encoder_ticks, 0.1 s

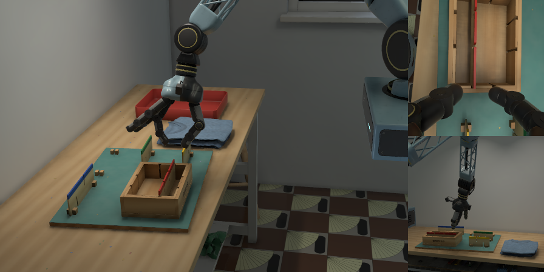R joints 51 49 42 112 -20 29 -5, 672 -102 152, 12 33 -94, 99 2 14, 33, tips 0 -30 176, 30 124 158, 0 27 178, -30 122 160. Torso joints 565. Camera 289 1389 755, 19 -91 -36, -98 -19 -3
2625,2607,2524,3320,1818,2377,1992,33,0,-30,176,30,124,158,0,27,178,-30,122,160,565

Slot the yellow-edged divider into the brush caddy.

2674,2623,2525,3292,1812,2402,1939,34,0,-29,176,30,125,157,0,27,178,-30,126,155,565
